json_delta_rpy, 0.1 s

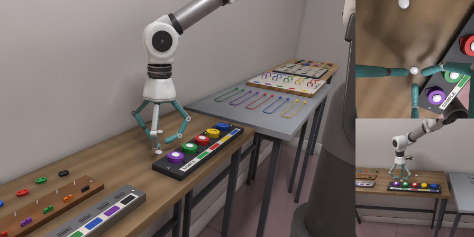R 449 -237 6, -3 0 -100, -100 3 3, 30, tips 0 -21 167, 18 10 167, -19 11 167. Base. Camera 21 338 374, 51 -78 -35, -82 -56 6

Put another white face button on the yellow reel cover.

{"arm": {"position": {"x": -0.1, "y": -0.5, "z": -4.4}}}
